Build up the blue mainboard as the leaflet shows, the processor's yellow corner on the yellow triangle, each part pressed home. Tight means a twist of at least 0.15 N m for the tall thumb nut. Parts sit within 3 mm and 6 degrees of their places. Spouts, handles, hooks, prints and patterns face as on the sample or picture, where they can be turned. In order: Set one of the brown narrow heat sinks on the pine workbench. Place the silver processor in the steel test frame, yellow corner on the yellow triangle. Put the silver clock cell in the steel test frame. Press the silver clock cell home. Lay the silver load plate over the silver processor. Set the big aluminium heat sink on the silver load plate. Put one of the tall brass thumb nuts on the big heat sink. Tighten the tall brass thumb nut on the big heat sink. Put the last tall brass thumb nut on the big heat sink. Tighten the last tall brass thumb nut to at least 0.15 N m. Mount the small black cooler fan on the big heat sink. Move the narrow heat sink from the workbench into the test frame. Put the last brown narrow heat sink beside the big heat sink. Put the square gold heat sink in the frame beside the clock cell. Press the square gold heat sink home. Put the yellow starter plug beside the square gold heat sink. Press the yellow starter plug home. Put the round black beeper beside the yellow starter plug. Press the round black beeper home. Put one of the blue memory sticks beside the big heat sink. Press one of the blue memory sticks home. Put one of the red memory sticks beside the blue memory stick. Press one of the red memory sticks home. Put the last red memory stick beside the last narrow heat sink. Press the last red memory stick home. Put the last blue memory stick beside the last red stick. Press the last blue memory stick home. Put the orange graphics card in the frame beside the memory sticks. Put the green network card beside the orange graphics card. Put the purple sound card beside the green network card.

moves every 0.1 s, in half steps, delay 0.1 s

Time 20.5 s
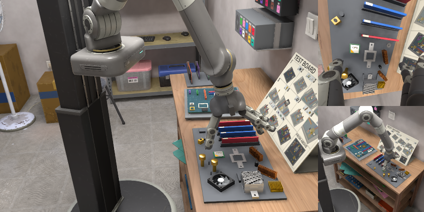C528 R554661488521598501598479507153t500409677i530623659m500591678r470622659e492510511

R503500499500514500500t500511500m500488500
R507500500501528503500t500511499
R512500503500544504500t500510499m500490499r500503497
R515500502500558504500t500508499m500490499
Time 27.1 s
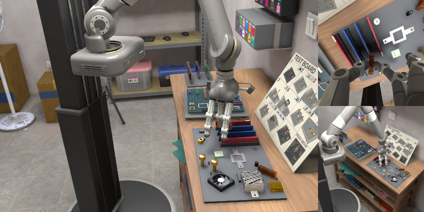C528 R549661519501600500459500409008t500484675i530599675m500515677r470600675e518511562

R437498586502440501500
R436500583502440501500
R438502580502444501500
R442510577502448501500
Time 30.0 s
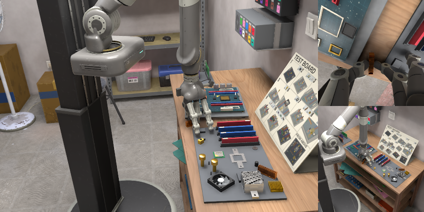C528 R525677552501600498536498407011t500483675i530599675m500517678r470600675e516510554

Rt500495500i500507496m500505500r500507496
Rt500495500i500514491r500514491
Ri500519487r500515490
Ri500517488r500514490
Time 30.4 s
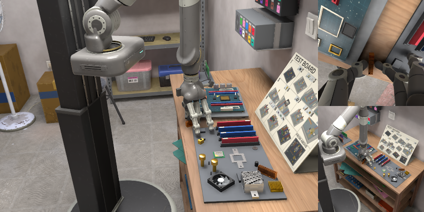C528 R525678552501600498536498407020t500478675i530605672m500521678r470606671e516510554

Ri500512491r500512490
R500490500i500507494r500509492
R500474500t500499501r500506495
R498464499i500502498
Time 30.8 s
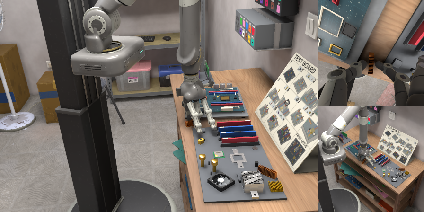C528 R525677552501600498536498407023t500476675i530623659m500522678r470621660e515509555

R500462500i500504496r500502499
R500472500
R500488500
R500498500
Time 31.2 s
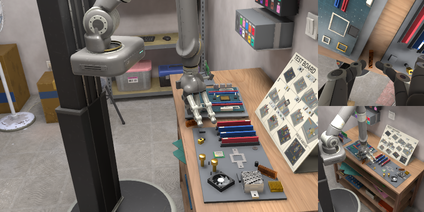C528 R525669552501600498536498407024t500475676i530622660m500522678r470625657e509502561

hold
hold
Rt500497501m500504501
Rt500481506m500520506
Rt500456506m500544506
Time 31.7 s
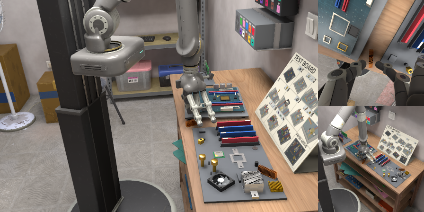C528 R525669552501600498536498407025t500475676i530622660m500523678r470625657e509502561

Rt500440500m500558500
Rm500549495
Rt500471494
Rt500483494m500512496
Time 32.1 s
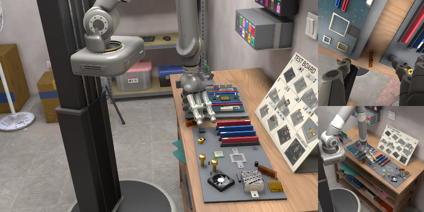C528 R525669552501600498536498407133t500423681i530622660m500579682r470625657e509502561

hold
Rt500495498
R500492496500498500500t500506499i500503497m500492500
R504480486500492500500t500511500m500488500
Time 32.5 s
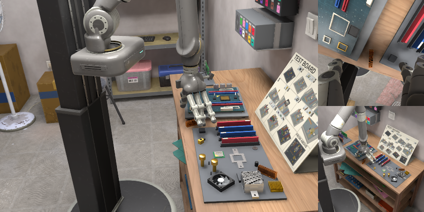C528 R525669552501600498536498407153t500408676i530622660m500590678r470625657e509502561

R510476468500482500500t500511499m500489499
R516480446498468499500t500509499m500490499
R521488426498458499500t500508499m500489499
R524496417500452500500t500507500m500488500
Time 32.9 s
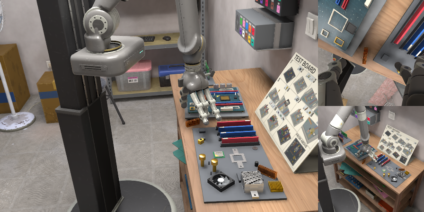C528 R528664543502600498553497415130t500422676i530621660m500575678r470625657e505499556

R526502413500450500500t500507500m500488500
R527504411498450499500t500507500m500487500
R526504410498450499500t500507500m500487500
R527504409498448499500t500508499m500487500
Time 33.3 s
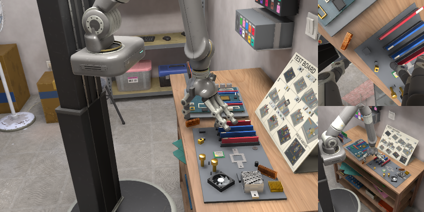C528 R533665526503600498579497438110t500429676i530621660m500561678r470625657e505502544

R526504410498448499500t500508500m500487498
R526504413499450497500t500509500m500488493
R525508419499454497500t500510500m500488487
R522512425499458497500t500510500m500488485
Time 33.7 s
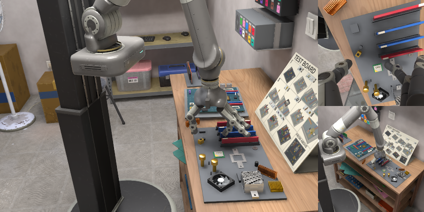C528 R539666506504600499597496475085t500437676i530621660m500545675r470625657e502506529

R517518445499470497500t500510500m500489489
R509526473498484499500t500510498m500490494
R503522490498494499500t500512492m500498498
R501510498t500512487m500495499
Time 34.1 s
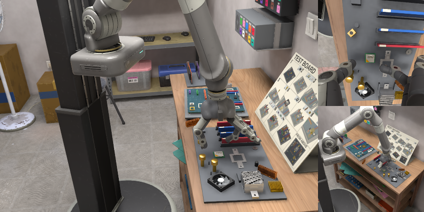C528 R543670494505600500600495499059t500448676i530621660m500531660r470625657e502513518

Rt500512484m500497500
Rt500511488
Rt500509493
Rt500507498
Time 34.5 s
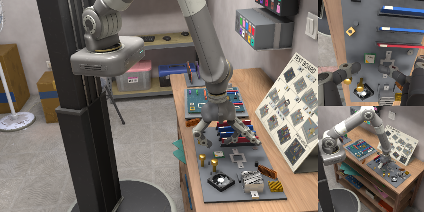C528 R543671493505600500600495499038t500466658i530621660m500526660r470625657e502514517

Rt500495504m500497499
Rt500500502i500501499m500490496r500497503
Rt500503500i500503497m500500501r500499500
Ri500505496m500503501r500500499
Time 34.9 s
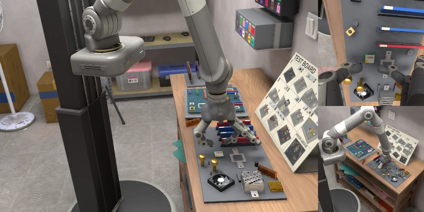C528 R543671493505600500600495499034t500466659i530621661m500523659r470624657e502513517

Ri500505496r500502498
Ri500505496
hold
hold
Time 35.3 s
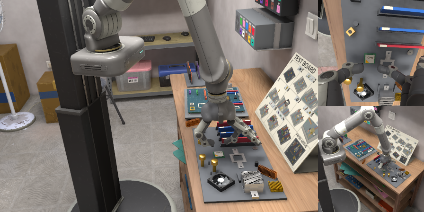C528 R543671493505600500600495499032t500471658i530624658m500526660r470625656e502513517

R499510502
R499524502
R500536500
R500540500
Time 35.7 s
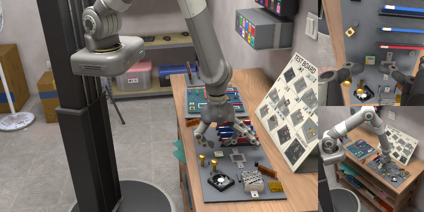C528 R543674494505600500600495499032t500471658i530625657m500526660r470625657e503515517

R500532500
R500520500
R500510500
hold
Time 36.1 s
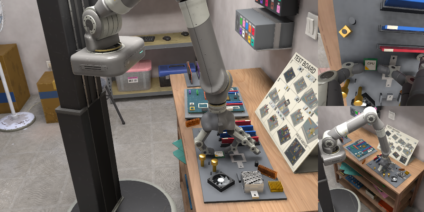C528 R543681494505600500600495499032t500471658i530625657m500526660r470625657e506521514

hold
hold
Rt500509500m500492500
Rt500501500i500499501m500499500
Rt500502499i500496504m500498499r500495504
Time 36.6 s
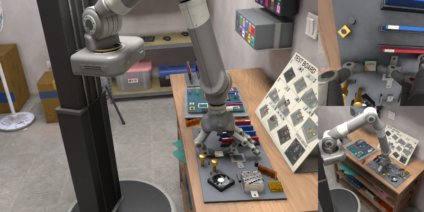C528 R543681494505600500600495499024t500475658i530625657m500522660r470625657e506521514

Rt500498500i500499500m500495500r500500501
Ri500501499m500496500
Rm500496500
Rt500499500m500496501
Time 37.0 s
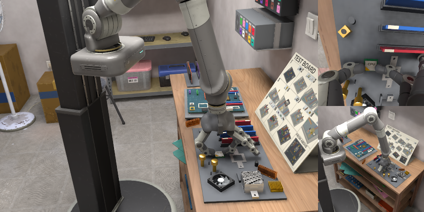C528 R543681494505600500600495499022t500474658i530624657m500519660r470624658e506521514

Rm500496501r500501499
Rt500503499i500497503m500498499r500498502
R499500502t500504499i500494505m500499499r500495505
Rt500504499i500494505m500499499r500494505
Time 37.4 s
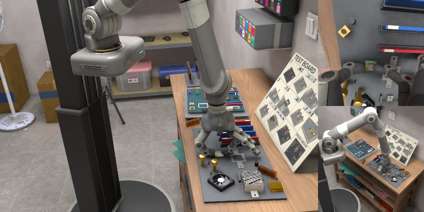C528 R543681494505600500600495499018t500474658i530624658m500516659r470624658e506521514

Rr500494505
Rt500502500i500495504r500497502
Rt500502500i500494504m500499500r500496503
Rt500503501i500506495m500499501r500507494
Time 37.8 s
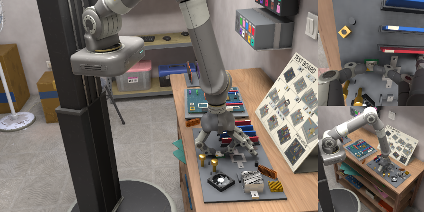C528 R543681494505600500600495499015t500477657i530617663m500515659r470617663e506521514

Rt500505500
Rt500501500
Rt500502499i500499501m500498499r500499501
Ri500495504r500494505
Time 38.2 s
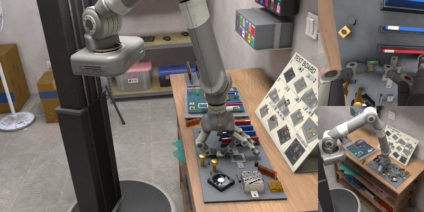C528 R543681494505600500600495499011t500480658i530624658m500514660r470624658e506521514

Rm500498499r500493506
R500498500t500501500i500495504r500494505
R500494500i500505496m500501501r500506495
Rt500501500i500502498m500499500r500503497
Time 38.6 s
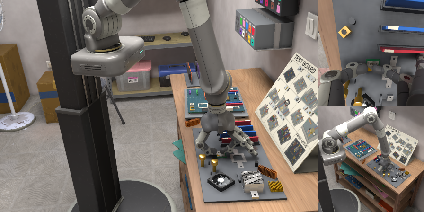C528 R543681494505600500600495499008t500481657i530618663m500512659r470617664e506521514

Rt500502501i500506495m500502501r500507494
Rt500500501m500504501
Rt500491501m500513501
Rt500490500
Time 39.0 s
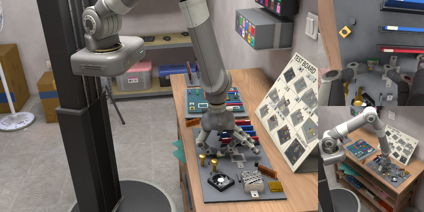C528 R543680494505600500600495499010t500482658i530625657m500515660r470625657e506520515

Rt500491500m500509500
hold
hold
hold
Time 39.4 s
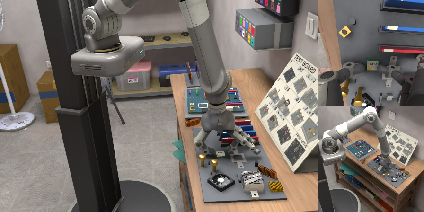C528 R543680494505600500600495499030t500472658i530625657m500526660r470625657e506520515

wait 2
R505498499
R511496497
R510498499
hold
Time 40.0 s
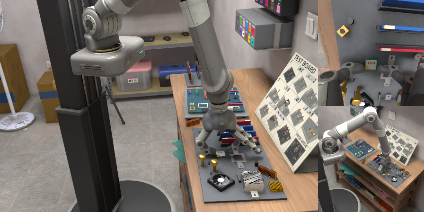C528 R544680493505600500600495499031t500472658i530625657m500526660r470625657e506520515

hold
R498504499
R498510499
hold
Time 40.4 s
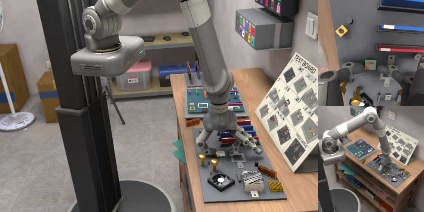C528 R544681493505600500600495499031t500472658i530625657m500526660r470625657e507521515

hold
hold
hold
R500502500
hold
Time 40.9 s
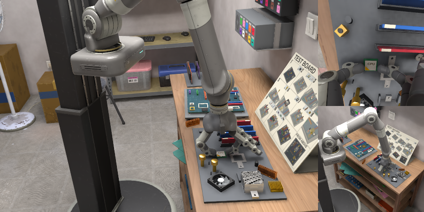C528 R544681493505600500600495499031t500472658i530625657m500526660r470625657e507521514

hold
Rt500506500m500496500
Rt500507500m500489500
Rm500489500
Rt500499500m500495500
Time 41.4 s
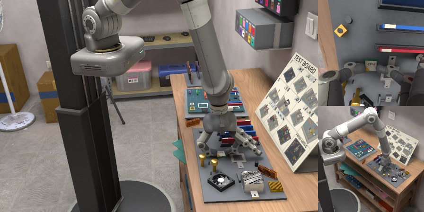C528 R544681493505600500600495499022t500476658i530625657m500521661r470625657e507522514

Rt500500499i500499501m500498498r500499501
Rt500501498i500496503m500498497r500496503
Ri500495504r500495504
Ri500496504r500496504
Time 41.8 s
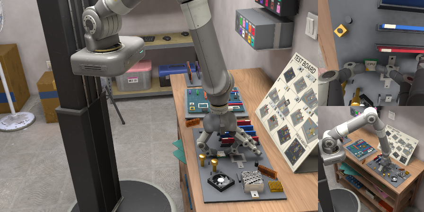C528 R544681493505600500600495499022t500475658i530622659m500521660r470622659e507522514

Ri500493505m500498499r500493505
R500496500
R500492500
R500488500i500498502r500498502
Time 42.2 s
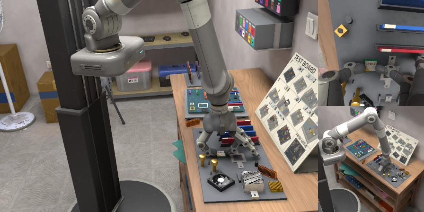C528 R544681493505600500600495499023t500475658i530615665m500521660r470615665e507521515

R500484500
R500482500
R500480500
R500482500
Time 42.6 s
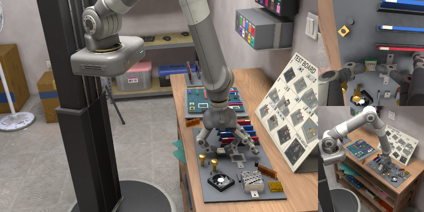C528 R544677493506600500600494499023t500475658i530614666m500521660r470614666e505518516

R500486500502500501500
hold
hold
hold
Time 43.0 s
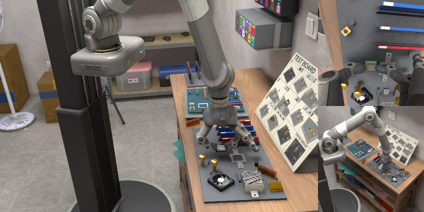C528 R544675493505600500600495499023t500475658i530614666m500521660r470614666e504517516

Ri500503498r500503498
hold
hold
Ri500501499r500501499
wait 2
Ri500501499r500501499
hold
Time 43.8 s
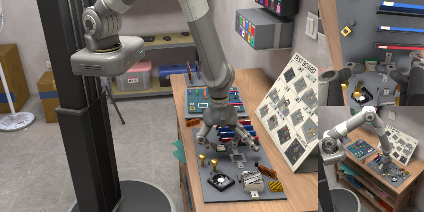C528 R544675493505600500600495499023t500475658i530613666m500521660r470613666e504517516

hold
R503484511500504500500
R505470526500512500500
R510468553500522500500
R518476576500532500500
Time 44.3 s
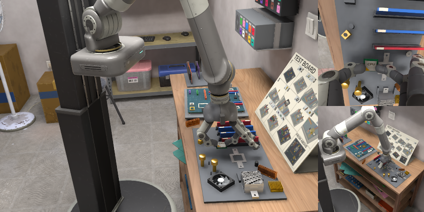C528 R545672496505600500600495494023t500475658i530612667m500521660r470613667e504514519

R521484590499540502500
R521490597499544502500
R523492602500546500500
R523492602500546500500
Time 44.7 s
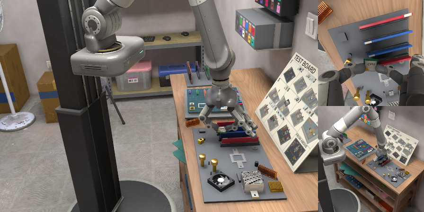C528 R549668515505600498594495465023t500475658i530612667m500521660r470612667e510509537

R523494602500546500500
R523492602500544500500
R523492602500544500500
R523492602500546500500
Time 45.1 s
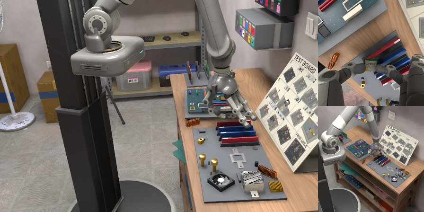C528 R554666538504600497575495434023t500475658i530612667m500521660r470612667e514507559

R523494602502546501500
R523494602500546500500
R523492602500546500500
R521492601500546500500
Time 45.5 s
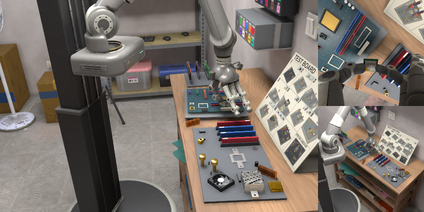C528 R559665561503600496547495412023t500475658i530612667m500521660r470612667e514509582

R522494599500544500500
R523496598500544500500
R520500591500540500500
R515506579500534500500
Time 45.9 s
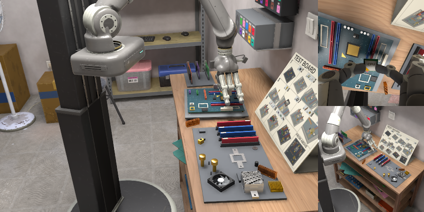C528 R564663583501600495513495401023t500475658i530612667m500521660r470612667e510513603

R511518551500524500500
R507528520500510500500
R502520504
R500506500
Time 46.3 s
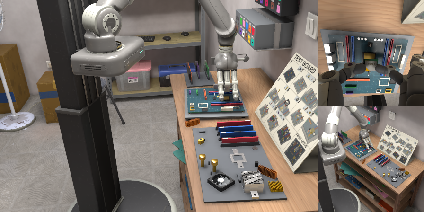C528 R567668595499600494495494400023t500475658i530612667m500521660r470612667e509520613

hold
hold
R498512499500502500500
R498524499
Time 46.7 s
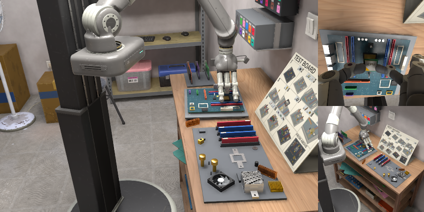C528 R567668596500600495495495400023t500475658i530612667m500521660r470612667e509520613

R499526502
R499522502501500498500
R497514501
hold
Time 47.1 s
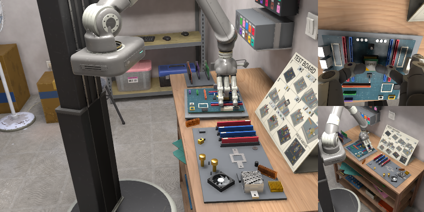C528 R566674596500600495494495400023t500475658i530612667m500521660r470612667e512523613

hold
R503504499
R503510499500498500500
R503510499
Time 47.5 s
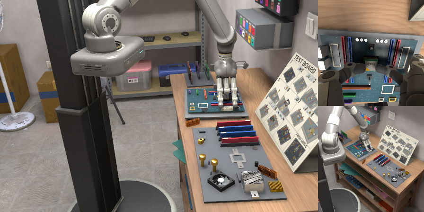C528 R567674596500600495494495400023t500475658i530612667m500521660r470613667e512524613

R502510501i500501499r500501499
Rr500501499
Ri500501499r500501499
Ri500501499
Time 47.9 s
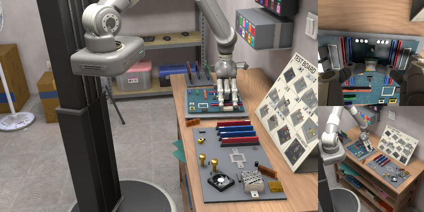C528 R567676596499600493494493400023t500475658i530610669m500521660r470615666e513525615

Ri500501499
Ri500501499r500503498
Ri500501499
Ri500501499
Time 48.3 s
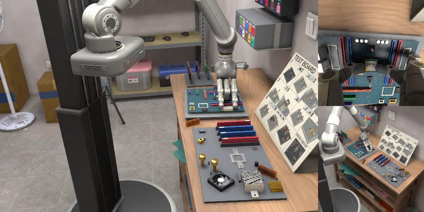C528 R567676596499600493494493400023t500475658i530605672m500521660r470615665e513526615

Ri500501499r500503498
Rr500503498
Ri500501499
hold
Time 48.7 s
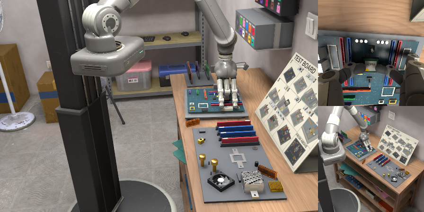C528 R567676596500600494494494400023t500475658i530604673m500521660r470619662e513525614

hold
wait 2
R499500502497500501500
R499498502493502503500
R498498503496500502500i500501499
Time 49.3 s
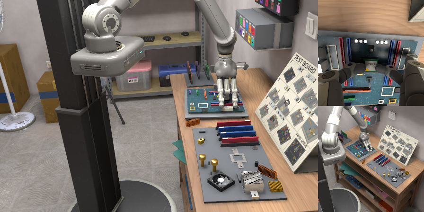C528 R567676596500600491494491401023t500475658i530602674m500521660r470618663e512526616

Ri500501499
Ri500501499
R500502500i500501499
R499504502i500501499
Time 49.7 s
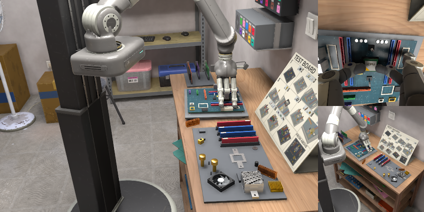C528 R567675596499600490494490401023t500475658i530597677m500521660r470618663e511527618

R500504500i500501499
hold
hold
hold
R498504499
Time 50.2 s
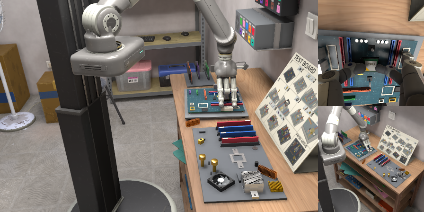C528 R567676596499599490494490401023t500475658i530594678m500521660r470618663e511527618

R497506498504498500500
R496508500i500501499
R498508499t500501500i500502499
hold
